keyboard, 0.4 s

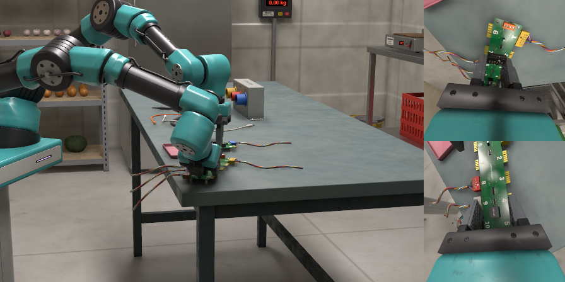R -16 459 1722, 15 61 78, 96 10 -27, 51. L 2 415 1834, 1 100 -1, 97 -1 -23, 29. Camera 487, 0 22 98, 100 -1 0

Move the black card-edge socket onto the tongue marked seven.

R> x13 L> a27 f6 w6 k1 e44 j6 x11
